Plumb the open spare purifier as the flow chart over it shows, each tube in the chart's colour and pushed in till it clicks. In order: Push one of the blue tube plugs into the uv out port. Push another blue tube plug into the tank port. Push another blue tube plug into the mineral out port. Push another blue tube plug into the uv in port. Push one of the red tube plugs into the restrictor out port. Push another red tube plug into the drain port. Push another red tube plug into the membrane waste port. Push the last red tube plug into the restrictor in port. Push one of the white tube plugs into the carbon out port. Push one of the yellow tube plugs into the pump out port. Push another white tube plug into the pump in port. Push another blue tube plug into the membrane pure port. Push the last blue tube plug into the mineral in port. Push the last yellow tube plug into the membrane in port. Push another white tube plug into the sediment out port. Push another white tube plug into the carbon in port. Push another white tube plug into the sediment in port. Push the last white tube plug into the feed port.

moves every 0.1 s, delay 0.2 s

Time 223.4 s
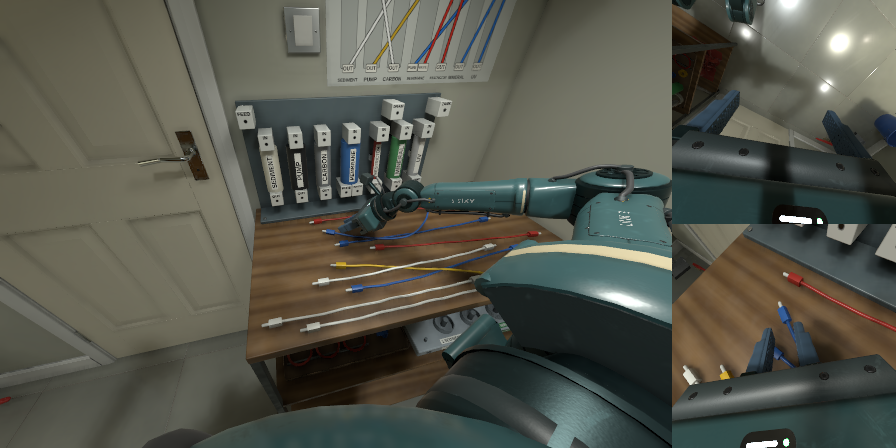C538 R504605378434568533545500589027e599545320 L383566231501600500417501444110e382539162 E466538

R484510509501501501500
R480516511e481500518
R482519510
R487516508
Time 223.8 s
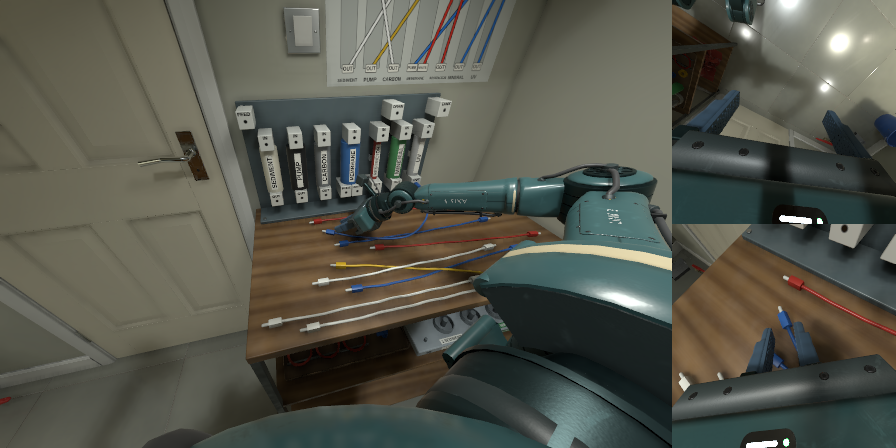C538 R499608380434567534546500589027e594545324 L383566231501600500417501444110e382539162 E466538

R493514504
R497507502
hold
hold
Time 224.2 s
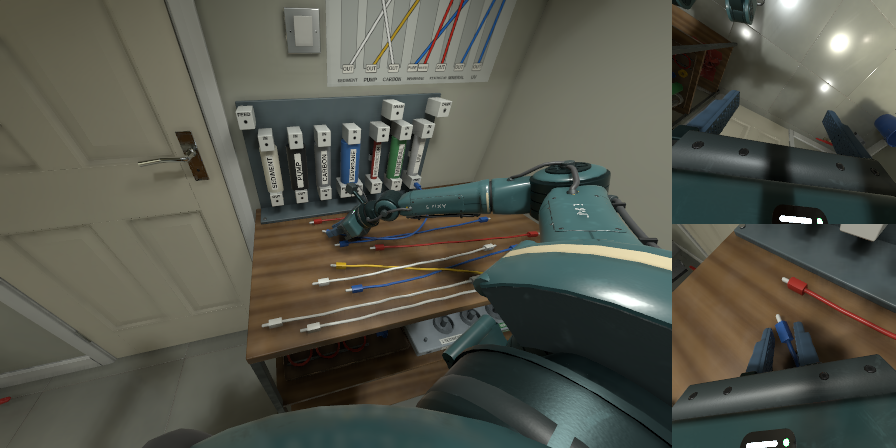C538 R494614383434567534546500589027e589547328 L383566231501600500417501444110e382539161 E466538

R501500500500500500474
hold
R500500500
hold
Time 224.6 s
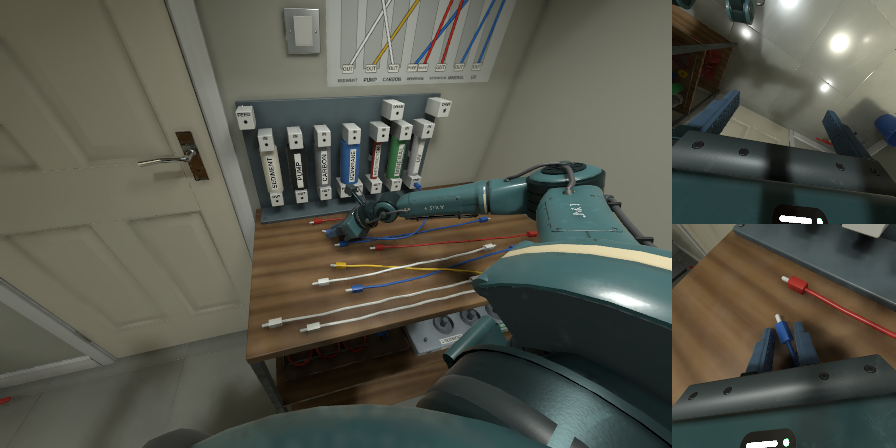C538 R494614383434567534546500589023e589547328 L383566231501600500417501444110e382539162 E466538

hold
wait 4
R500500501
hold
hold
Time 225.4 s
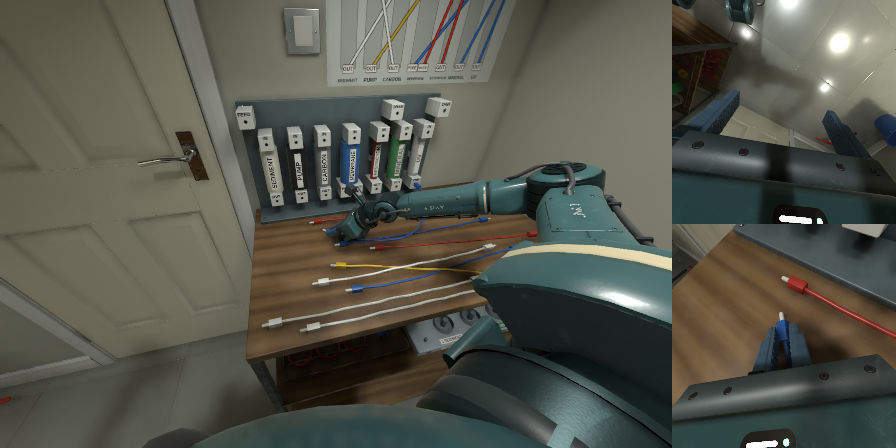C538 R494615383434567534546500589015e589547328 L383566231501600500417501444110e382539162 E466538

hold
R504490499
R510480499500501500500
R519471501500503500500
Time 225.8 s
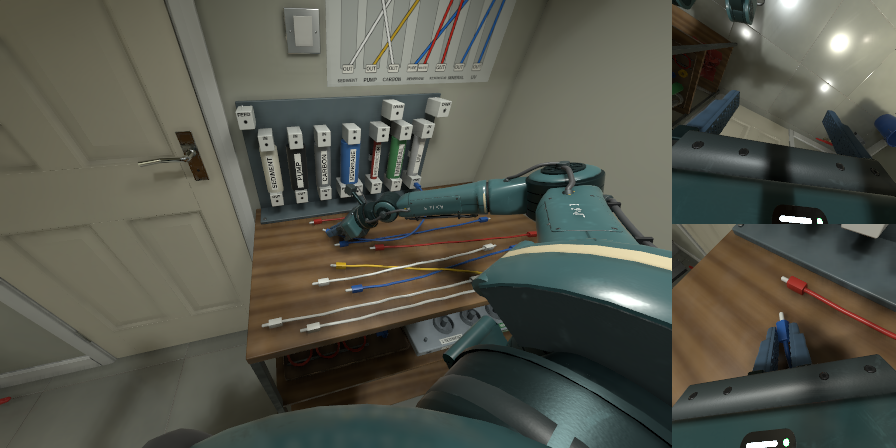C538 R494614383434567534546500589015e589547328 L383566231501600500417501444110e382539161 E466538

R527466502500506500500
R533464503500508501500
R538463504500509501500
R542463504500510500500
